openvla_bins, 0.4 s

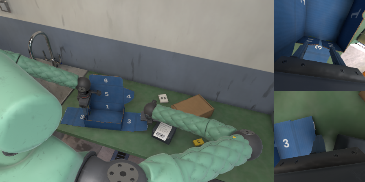R 79 197 1354, -1 43 90, 100 7 -2, 0. L -315 111 1333, -5 71 70, -9 70 -71, 71. Base. Camera 1111, 4 -72 -70

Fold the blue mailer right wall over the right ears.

114 110 113 132 108 152 0 128 128 128 128 128 128 168 128 128 128
